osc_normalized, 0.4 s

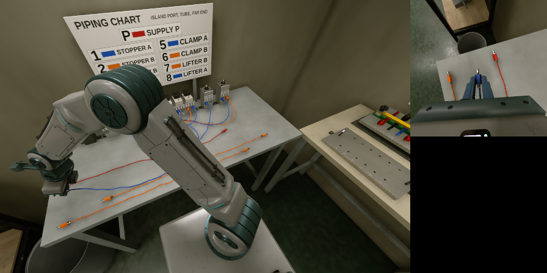R 408 494 78, 8 41 -91, 98 -19 0, 13. Base. Head -24 49. Camera -6 118 638, 60 -27 -76, -41 -91 0

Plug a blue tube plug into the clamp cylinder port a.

[0.220, -0.188, 0.069, 0.004, 0.001, -0.445, 0.99, 0.000, 0.000, 0.000, 0.000, 0.000]
